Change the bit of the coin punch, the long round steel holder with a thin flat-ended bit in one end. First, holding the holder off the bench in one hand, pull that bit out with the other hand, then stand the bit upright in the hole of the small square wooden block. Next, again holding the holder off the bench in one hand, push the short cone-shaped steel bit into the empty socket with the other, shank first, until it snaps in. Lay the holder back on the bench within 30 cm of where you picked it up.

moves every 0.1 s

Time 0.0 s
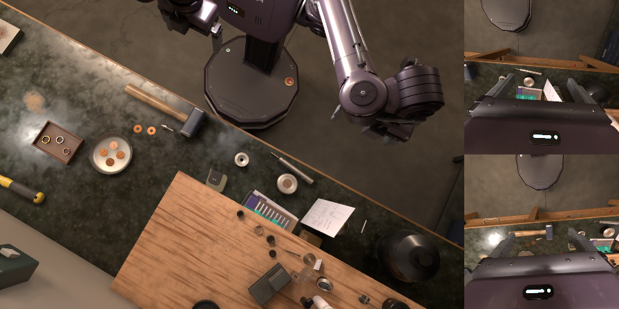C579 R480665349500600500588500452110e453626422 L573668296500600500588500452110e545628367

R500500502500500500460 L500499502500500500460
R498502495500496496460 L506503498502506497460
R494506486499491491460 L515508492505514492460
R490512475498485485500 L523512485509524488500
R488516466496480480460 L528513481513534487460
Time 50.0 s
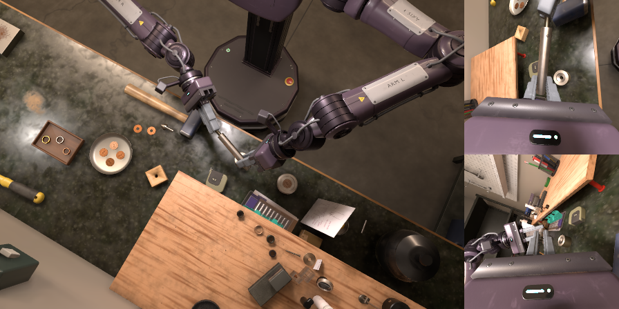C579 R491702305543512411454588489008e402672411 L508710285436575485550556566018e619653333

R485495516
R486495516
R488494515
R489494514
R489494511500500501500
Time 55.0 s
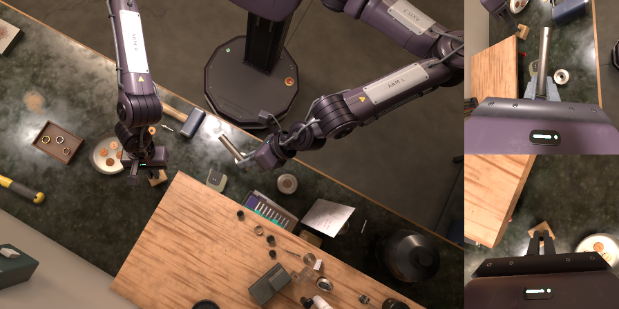C579 R447726277501595468400500497008e442646375 L509710284436575484549556567018e619653333

hold
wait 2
R499500503500500500526
hold
hold
R500500502
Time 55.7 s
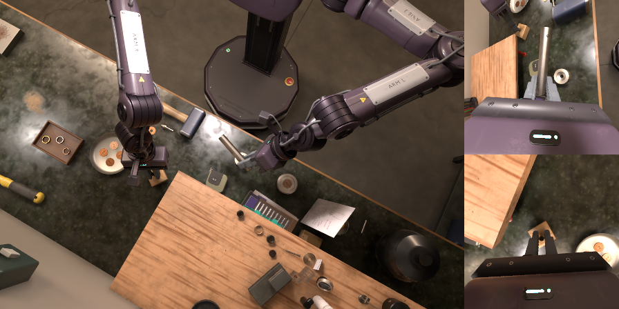C579 R447726277501595468400500497019e443646375 L509711284436575484549556567018e619653333

hold
hold
hold
hold
R500493503
R500483505
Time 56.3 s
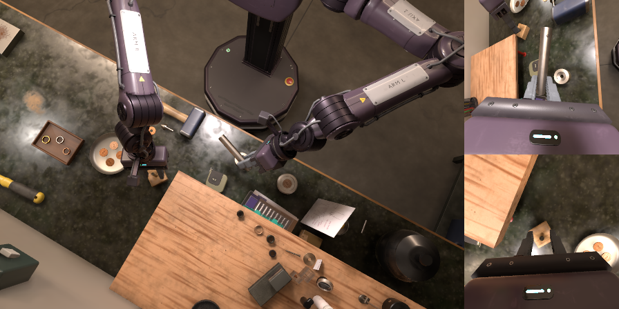C579 R447724277501595468400500497034e443645375 L509711284436575484549556567018e619653333

R499473506
R499466507
R500471512501495501500
R501483521502487502500
R501492530504478503500
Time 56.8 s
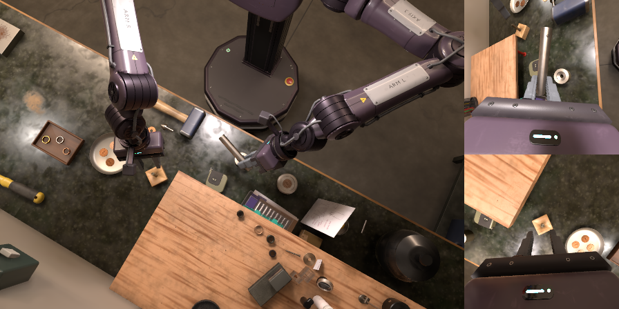C579 R447711283503595470401498484034e440636380 L509711284436575484549556567018e620653333

R502495539505470503500
R503499545506465503500
R503506547505463502500e487483520
R503514545504464501500e486490518
R503520543504466500500e483501514
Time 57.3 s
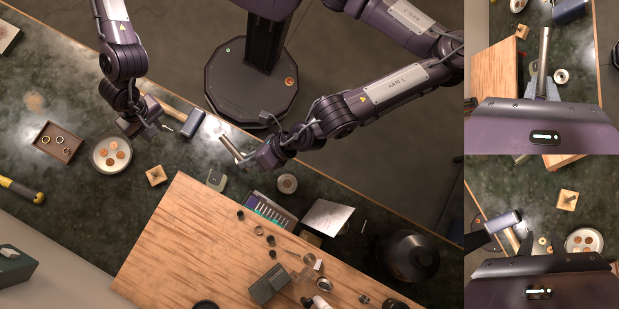C579 R449715307514598484433497426034e430626393 L509710284436575484549556567018e619653333

R502521536503471499500e483507509
R501517527502479499500e487509505
R501510517501488499500e492508501
R501503508500495500500e497505499
hold
